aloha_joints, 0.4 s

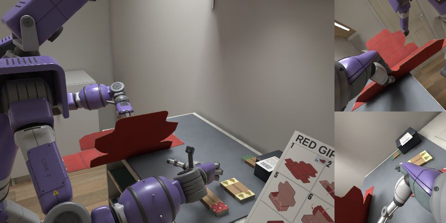R joints 28 46 7 96 102 -55 32, 507 -266 913, 8 96 -26, 95 -16 -27, 96, tips 15 -36 106, 21 130 107, 5 130 108, -12 131 104. L joints 52 39 -21 92 109 -86 -76, 434 129 866, -7 -49 -87, 11 86 -49, 0, tips 15 -38 124, 20 -50 125, 4 -50 124, -12 -48 122. Torso joints 406. Base. Camera 40 -938 1411, 45 81 -37, 88 -48 2
[0.901, 0.674, -0.362, 1.602, 1.897, -1.493, -1.318, 0.00, 0.015, -0.038, 0.124, 0.020, -0.050, 0.125, 0.004, -0.050, 0.124, -0.012, -0.048, 0.122, 0.488, 0.800, 0.116, 1.680, 1.780, -0.958, 0.561, 1.00, 0.015, -0.036, 0.106, 0.021, 0.130, 0.107, 0.005, 0.130, 0.108, -0.012, 0.131, 0.104, 0.406, 0.000, 0.000, 0.000]

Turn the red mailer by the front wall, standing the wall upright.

[0.868, 0.752, -0.398, 1.854, 1.665, -1.307, -0.957, 0.00, 0.017, -0.058, 0.117, 0.019, -0.038, 0.121, 0.004, -0.048, 0.123, -0.012, -0.044, 0.120, 0.489, 0.800, 0.115, 1.679, 1.779, -0.959, 0.561, 1.00, 0.015, -0.037, 0.106, 0.021, 0.130, 0.107, 0.004, 0.130, 0.108, -0.012, 0.131, 0.104, 0.406, 0.000, 0.000, 0.000]
